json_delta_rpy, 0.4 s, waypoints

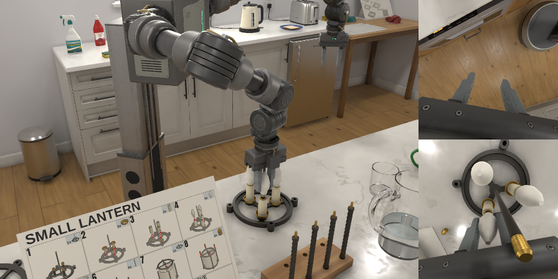R 445 -341 118, -1 -1 -100, 69 72 -1, 31. L 589 402 271, 0 0 -100, -99 -13 0, 50. Base. Camera 582 -1282 759, -27 84 -46, 96 29 -2

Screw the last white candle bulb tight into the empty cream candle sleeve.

{"right": {"position": {"x": -0.6, "y": -0.9, "z": -9.3}, "grip": 0.01}, "left": {"position": {"x": -0.2, "y": 0.1, "z": 0.1}}}
